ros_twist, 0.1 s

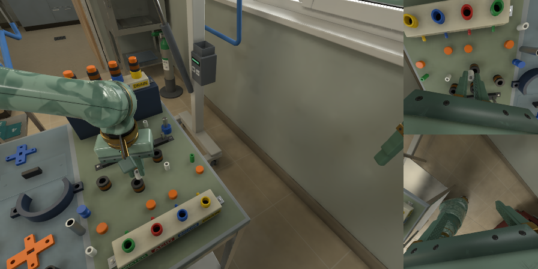R 405 -369 1079, 0 0 -100, -1 -100 0, 110. L 417 194 955, 0 1 -100, -26 97 0, 14. Base. Head 5 45. Camera 151 7 1366, 70 6 -71, 9 -100 0

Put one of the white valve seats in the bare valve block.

right_twist: {linear: {x: 0.000, y: 0.000, z: 0.000}, angular: {x: 0.00, y: 0.00, z: 0.00}}
right_gripper: {position: 0.110}
left_twist: {linear: {x: -0.125, y: -0.195, z: -0.008}, angular: {x: 0.02, y: -0.02, z: -0.33}}
left_gripper: {position: 0.007}
cmd_vel: {linear: {x: 0.000, y: 0.000}, angular: {z: 0.00}}
head: {pan: 0.00, tilt: 0.00}
